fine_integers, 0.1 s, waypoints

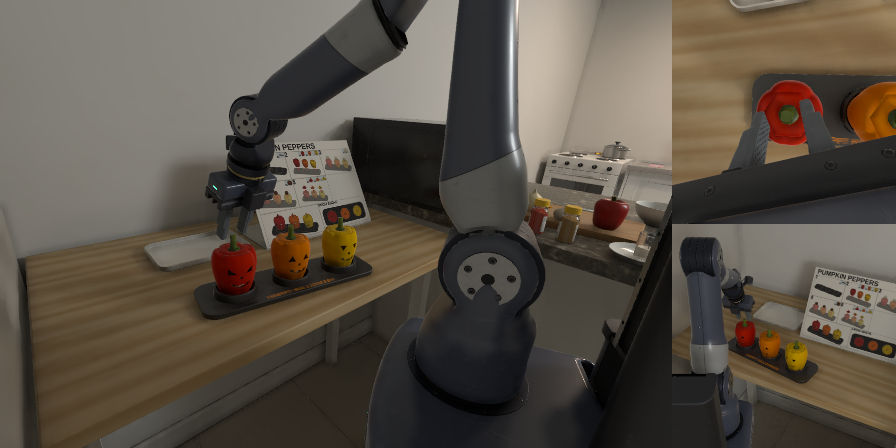R 497 -52 1009, 37 -13 -92, -31 -95 0, 34. Base. Camera 116 431 1237, 32 -89 -33, -93 -35 5
49669,-5218,100874,29764,-4673,6110,3432,0,0,0

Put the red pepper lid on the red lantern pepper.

49640,-5130,106552,29729,-4809,6104,3432,62,-10,0
